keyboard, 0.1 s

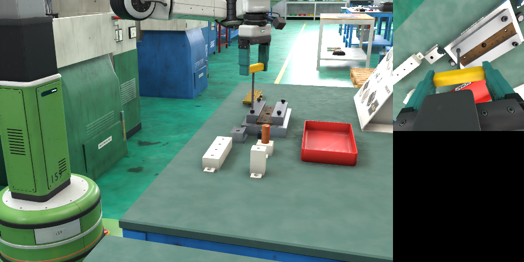R 162 210 1210, 0 100 0, 66 0 75, 83. Base. Camera 398, 0 31 95, 100 1 0

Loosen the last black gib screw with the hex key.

> f2 s1 x9
